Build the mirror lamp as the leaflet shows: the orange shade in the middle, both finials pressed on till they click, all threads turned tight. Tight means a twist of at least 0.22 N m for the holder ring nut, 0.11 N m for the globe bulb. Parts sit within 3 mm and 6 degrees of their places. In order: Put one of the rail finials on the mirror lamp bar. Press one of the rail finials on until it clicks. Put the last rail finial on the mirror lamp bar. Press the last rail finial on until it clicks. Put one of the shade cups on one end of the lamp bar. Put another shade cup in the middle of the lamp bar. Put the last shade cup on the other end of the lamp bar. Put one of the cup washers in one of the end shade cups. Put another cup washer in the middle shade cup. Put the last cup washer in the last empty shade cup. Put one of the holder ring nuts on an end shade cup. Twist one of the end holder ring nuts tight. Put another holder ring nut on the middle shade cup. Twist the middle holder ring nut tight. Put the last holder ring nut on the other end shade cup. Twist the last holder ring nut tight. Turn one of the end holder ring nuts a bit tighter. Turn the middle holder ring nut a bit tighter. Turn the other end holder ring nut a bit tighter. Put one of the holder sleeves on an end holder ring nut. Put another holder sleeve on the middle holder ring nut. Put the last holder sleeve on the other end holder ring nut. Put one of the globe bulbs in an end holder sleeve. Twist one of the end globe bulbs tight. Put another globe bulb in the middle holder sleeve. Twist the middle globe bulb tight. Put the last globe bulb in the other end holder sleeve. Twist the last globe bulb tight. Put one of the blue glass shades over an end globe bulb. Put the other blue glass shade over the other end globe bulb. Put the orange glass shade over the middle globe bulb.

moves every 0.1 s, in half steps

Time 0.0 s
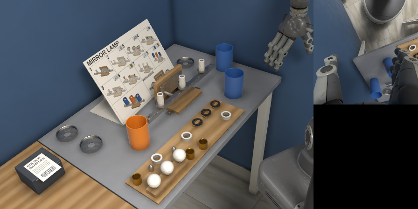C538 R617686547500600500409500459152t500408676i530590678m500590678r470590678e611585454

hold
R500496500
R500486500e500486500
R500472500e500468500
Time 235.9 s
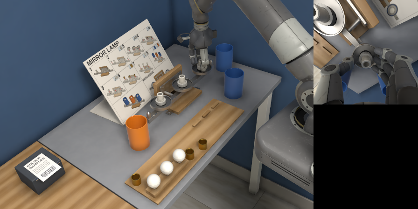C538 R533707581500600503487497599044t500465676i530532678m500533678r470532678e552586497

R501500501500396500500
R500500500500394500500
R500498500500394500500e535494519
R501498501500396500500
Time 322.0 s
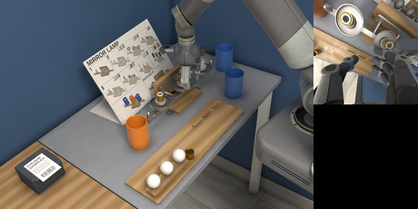C538 R515696530500600504520496598041t500467676i530531678m500531679r470530678e548567457

R494524404499478499500
R495522402500478500500
R492522402500480500500
R492524402499480499500
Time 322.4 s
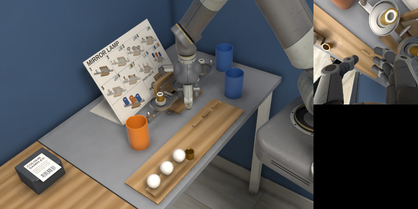C538 R514701508500600504504496600041t500467676i530531678m500531679r470531678e553562448

R494524404499478499500
R494522404500478500500
R494522404499478501500
R494522404497480500500
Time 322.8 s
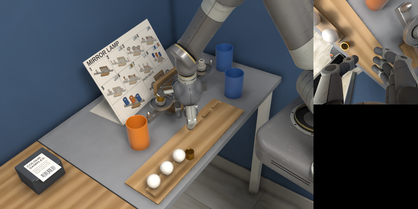C538 R512707486499600504487496599041t500467676i530531678m500531679r470531678e556560441

R493522409499480499500
R495522425500482500500
R497522442500488500500
R499528470499494501500
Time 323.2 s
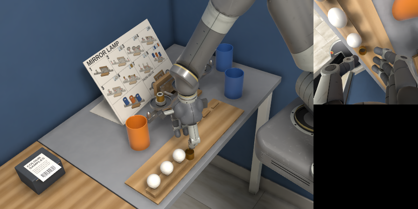C538 R511712469499600504474496597041t500467676i530531678m500531679r470531678e556560435

R499534490
R500528500
R501516501
R500506500
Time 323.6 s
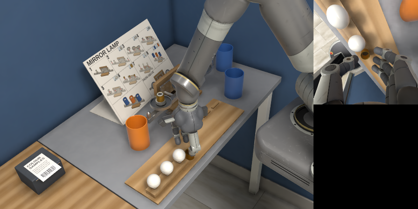C538 R511717468499600504473496596041t500467676i530531678m500531679r470531678e551563436

hold
hold
hold
hold
R501512501
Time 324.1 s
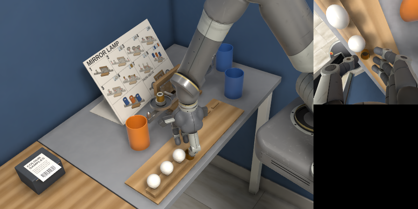C538 R511718468498600503473496596041t500467676i530531678m500531679r470531678e551563436

R501526501
R501532501500500497500
R501530501
R500522500
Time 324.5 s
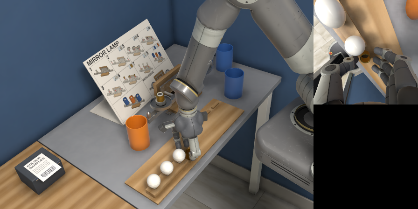C538 R511723468500600503473497596041t500467676i530531678m500531679r470531678e546567438

R500514500
R500506500
hold
hold
Rt500504500i500497500m500495499r500496500
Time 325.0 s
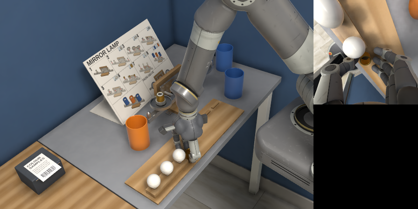C538 R511726468500600503473497596041t500467676i530531678m500531679r470531678e544568439

Rt500505500i500496500m500494499r500495500
Ri500496500m500494500
Rt500505500i500496500m500495500r500495500
Rt500505500i500496500m500496500r500495500
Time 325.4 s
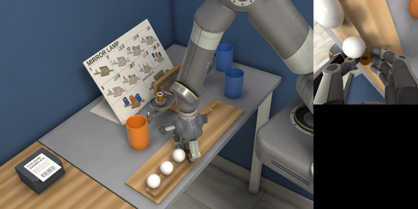C538 R511726468500600503473497596031t500471676i530527678m500526678r470526678e544568439

Rt500499500i500496500m500500499
Rt500501499i500501500m500499499r500501500
Rt500504499i500501500m500497499r500500499
Rt500507498i500499499m500496499r500499499
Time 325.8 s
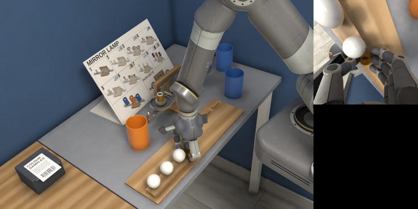C538 R511726468500600503473497596030t500472676i530524678m500526678r470523678e544568439

Rt500508498m500495499r500497499
Rt500506498r500498500
Ri500499500m500494499
R500498500m500493498
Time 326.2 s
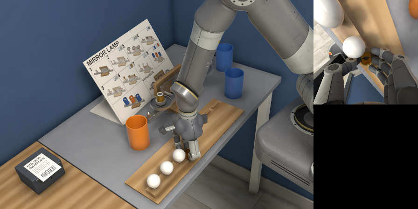C538 R511726468500600503473497596028t500475675i530523677m500526678r470521677e544568439

R500490500i500499500
R500478500m500492498
R500460500
R503448503
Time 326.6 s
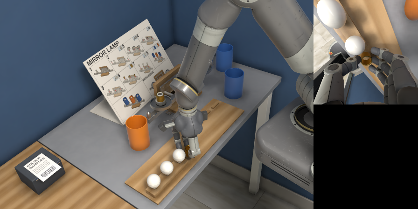C538 R511721468499600503473497596028t500475675i530522677m500526678r470521677e548565437

R507454519
R510468540
R516476568
R524478588e509496533
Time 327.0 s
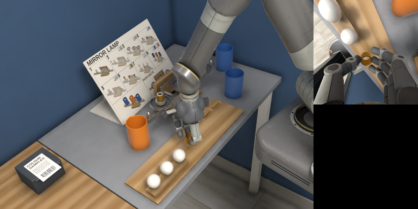C538 R513713475499600503473497596028t500475675i530522677m500526678r470520677e555561440

R528478595
R525478595
R525478595
R526478597
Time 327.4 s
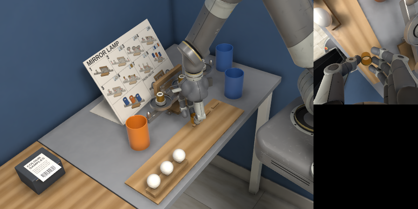C538 R519708498499600503473497596028t500475675i530522677m500526678r470520677e557560449

R526478597
R525478595
R526478597
R526478597
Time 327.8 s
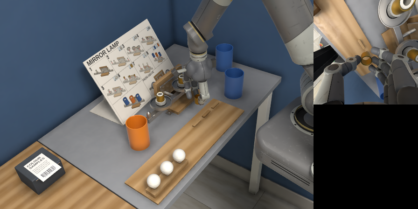C538 R525703517499600503473497596028t500475675i530522677m500526678r470520677e557562458

R525478595
R526478594
R526478594
R526478597
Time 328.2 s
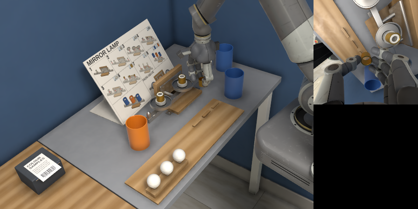C538 R531698541500600503473497596028t500475675i530522677m500526678r470520677e557565468

R526478597
R526478597
R525478595e493528548
R522478592
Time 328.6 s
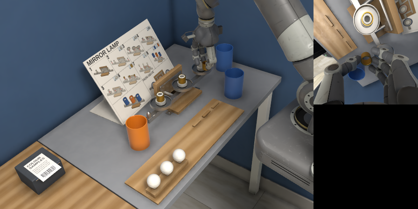C538 R537693563500600503473497596028t500475675i530522677m500526678r470520677e556571480

R508482586
R494488575
R479500553
R471510530
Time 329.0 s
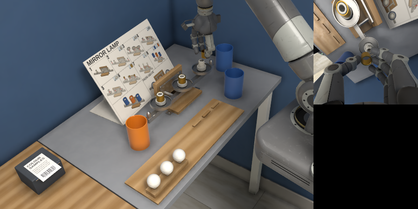C538 R536690580500600503473497596028t500475675i530522677m500526678r470520677e554578490

R480514514
R493512504
hold
hold
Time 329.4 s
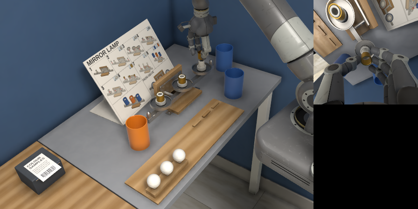C538 R534693581500600503473497596028t500475675i530522677m500526678r470520677e553581492

hold
R500500500
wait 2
R499508499
R499518496
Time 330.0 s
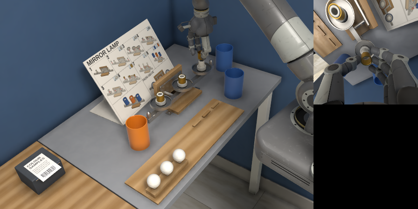C538 R534694581499600503473497596028t500475675i530522677m500526678r470520677e553581492

R499524496
R499526499
R500528500
R500530500
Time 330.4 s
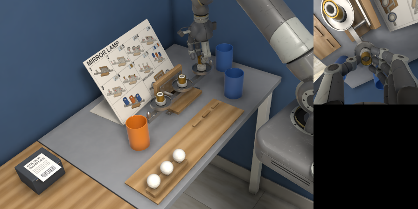C538 R533700581500600503473497596028t500475675i530522677m500526678r470520677e552583494

R500522500
R500512500
R500506500
hold
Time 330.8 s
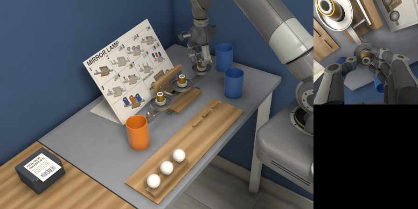C538 R533703581500600503473497596028t500475675i530522677m500526678r470520677e551585495

hold
hold
Rt500502500m500496499
R500496500t500499500m500499500
R500492500t500498500i500502500m500502500r500502500
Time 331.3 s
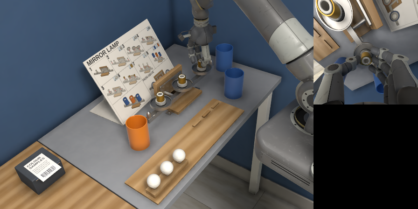C538 R533703581500600503473497596029t500474675i530522677m500526678r470520677e551584495

R500482500t500497500i500503500m500503500r500503500
R500456500t500497500i500505500m500504500r500505500
R499434496t500492500i500509501m500507500r500511501
R495438477500496500500t500489500i500511501m500509500r500513501
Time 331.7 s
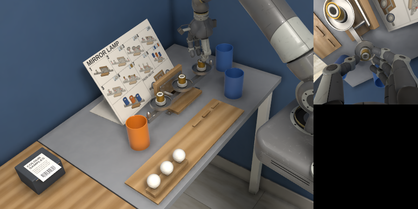C538 R533694581499600504473496596038t500470675i530527677m500531679r470526677e553581492

R487456454500492500500i500509501r500511501
R478484427500490500500i500506500
R471504409500486500500i500503500r500503500e498464441
R468514400499486499500
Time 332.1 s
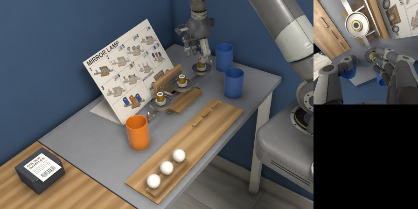C538 R529689566498600504465496594053t500461676i530537678m500538679r470537678e554572480

R467514399499486499500
R470514399499484499500
R470512399499484501500
R468512400499486501500
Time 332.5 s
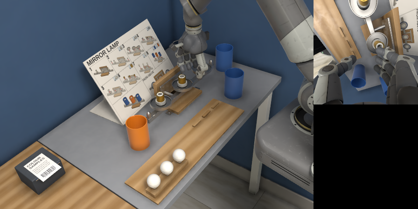C538 R521692543498600504455496589054t500461676i530537678m500538679r470537678e557565468

R468514400499486499500
R468514397499484499500
R468514397499484499500
R470512399500486500500
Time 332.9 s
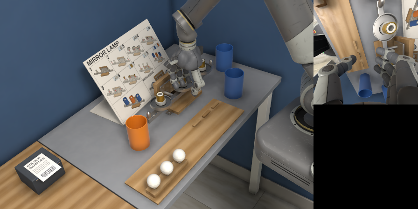C538 R514695520498600504445496583054t500461676i530537678m500538679r470537678e559561458

R468514400499486501500
R468514400497484500500
R470512402499484499500
R468512400500484500500
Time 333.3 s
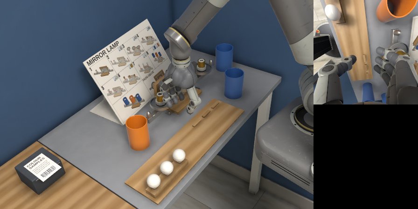C538 R507698498498600503435496576054t500461676i530537678m500538679r470537678e560559450

R470514399500486500500e495498460
R470514399499486501500e492500460
R468514397497484500500e494502465
R468512400500484500500e492504469
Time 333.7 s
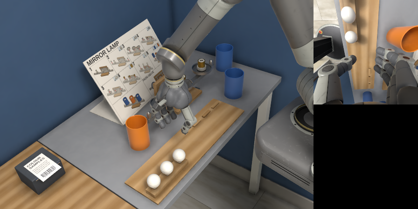C538 R500701475497600503427496568054t500461676i530537678m500538679r470537678e559558441

R468512400500486500500e491504467
R470514402499486501500e488506467
R472514407499486501500
R479514429499490501500
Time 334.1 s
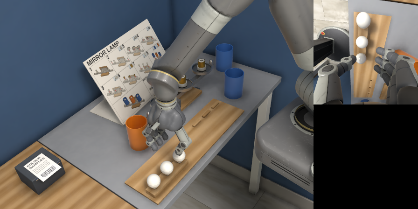C538 R493704453497600503420496559054t500461676i530537678m500538679r470537678e557560433

R485516453499492499500
R492516477
R499514493
R501508499499500501500
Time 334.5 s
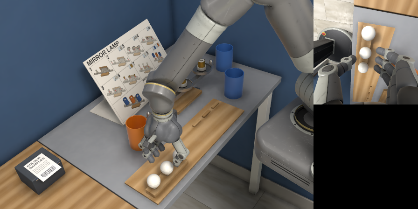C538 R491708446498600502418497557054t500461676i530537678m500538679r470537678e553562430

hold
hold
hold
hold
R499514501
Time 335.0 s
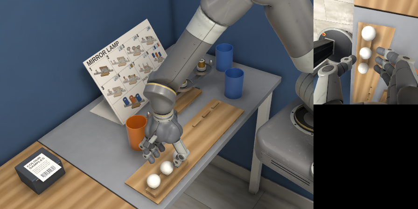C538 R491708446497600502418497557054t500461676i530537678m500538679r470537678e553562431

R497532500
R497540500
R499538499
R500528500
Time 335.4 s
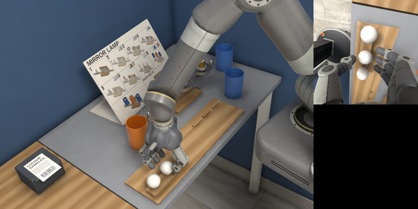C538 R491716446498600502418497557054t500461676i530537678m500538679r470537678e547566431

R500518500
R500508500
hold
hold
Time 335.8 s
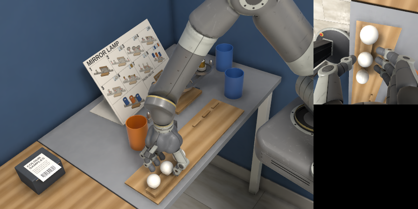C538 R491719446497600502418497557054t500461676i530537678m500538679r470537678e545567431

hold
Rt500504500i500496500m500495499r500496500
Rm500494499r500495500
Rt500504500i500495500r500495500
Rt500504500i500496500m500495500r500495500
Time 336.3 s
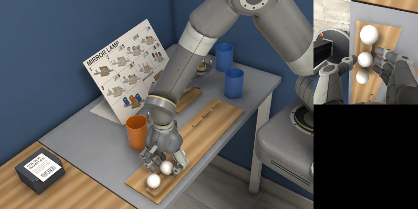C538 R491719446497600502418497557046t500464676i530533678m500533678r470533678e545567431

Rt500504500i500496500m500496500r500495500
Rt500504500i500496500m500496500
Rt500501500i500501500m500499500r500500499
Rt500503499i500500499r500500499
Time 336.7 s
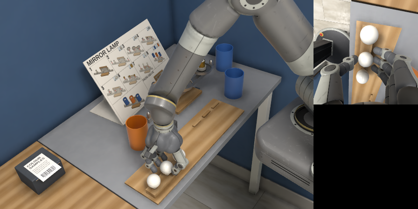C538 R491719446497600502418497557042t500466676i530530678m500531678r470529678e546567431

Rt500506498i500499499m500497499r500498499
Ri500498500m500496499
Ri500498500m500495499
Rm500494499r500498500
R500498500
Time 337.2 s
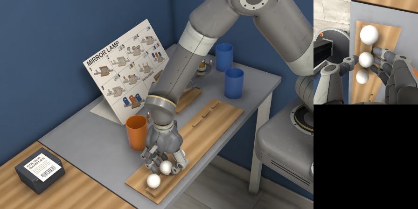C538 R491719446497600502418497557040t500468675i530528677m500532678r470527677e545567431

R500488500i500499500
R500476500
R501458501i500499500
R501442504500498500500t500505499m500493498
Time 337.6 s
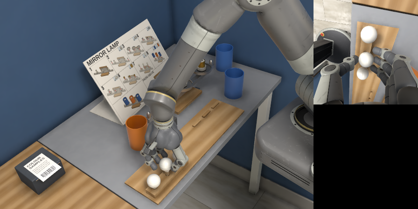C538 R491713446497600502418497557040t500468675i530527677m500532678r470526677e550564431

R500446517500488500500
R498458535500476500500
R497468566500456500500m500493499
R495470590500438500500
